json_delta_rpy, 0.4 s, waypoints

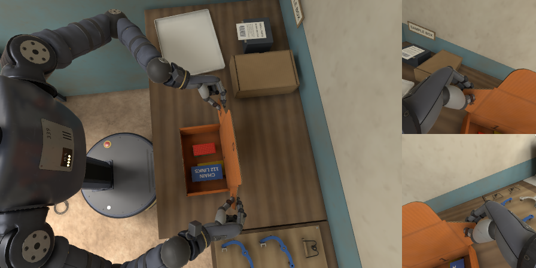R 572 -196 184, 40 71 -57, 87 -49 0, 0, tips 14 41 123, 22 52 125, 4 55 125, -10 43 56, -22 41 51. L 571 109 185, 43 -70 -57, -86 -51 -1, 0, tips 14 -39 124, 24 -51 124, 5 -53 126, -10 -43 56, -22 -42 51. Base. Camera 474 -149 902, 3 23 -97, 99 -12 0

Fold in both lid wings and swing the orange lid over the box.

{"right": {"position": {"x": -5.3, "y": 15.6, "z": -1.3}, "rotation": {"roll": -0.1, "pitch": 0.2, "yaw": -14.4}, "thumb": {"thumb_x": 4.1, "thumb_y": 23.9, "thumb_z": -11.0}, "index": {"index_x": -1.0, "index_y": -12.0, "index_z": -5.0}, "middle": {"middle_x": 0.1, "middle_y": -15.9, "middle_z": -8.5}, "ring": {"ring_x": -0.1, "ring_y": 0.2, "ring_z": -0.2}, "little": {"little_x": 0.3, "little_y": 0.0, "little_z": 0.0}}, "left": {"position": {"x": -5.1, "y": -3.0, "z": -1.0}, "rotation": {"roll": 0.1, "pitch": 0.3, "yaw": 14.4}, "thumb": {"thumb_x": 4.2, "thumb_y": -25.5, "thumb_z": -11.9}, "index": {"index_x": -3.4, "index_y": 10.7, "index_z": -4.8}, "middle": {"middle_x": 0.0, "middle_y": 16.2, "middle_z": -10.1}, "ring": {"ring_x": -0.1, "ring_y": -0.2, "ring_z": -0.1}, "little": {"little_x": 0.5, "little_y": 0.4, "little_z": 0.3}}}
